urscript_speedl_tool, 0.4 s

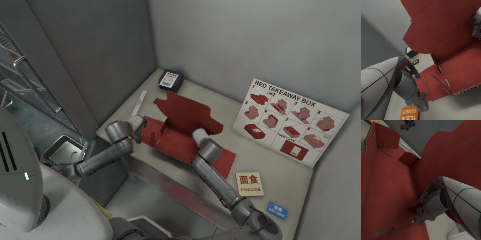R 79 994 560, 15 96 26, -42 -17 89, 0, tips 17 33 121, 21 47 120, 7 49 67, -11 47 60. L -204 936 587, 5 99 10, -33 11 -94, 27, tips 15 -21 122, 17 -81 123, 7 -47 80, -11 -43 71. Base. Camera 1827, -2 82 58, 100 2 0

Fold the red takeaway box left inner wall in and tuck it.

speedl(in_tool([0.000, 0.000, 0.000, 0.00, 0.00, 0.00]), a=5) # right
rq_move(255) # right
set_thumb([0.000, 0.000, 0.000]) # right
set_index([0.000, 0.000, 0.000]) # right
set_middle([0.000, 0.000, 0.000]) # right
set_ring([0.000, 0.000, 0.000]) # right
speedl(in_tool([-0.144, 0.024, 0.122, 0.21, -0.10, -0.59]), a=5) # left
rq_move(188) # left
set_thumb([0.000, 0.000, 0.000]) # left
set_index([0.000, 0.000, 0.000]) # left
set_middle([0.000, 0.000, 0.000]) # left
set_ring([0.000, 0.000, 0.000]) # left
set_base([0.000, 0.000, 0.000])
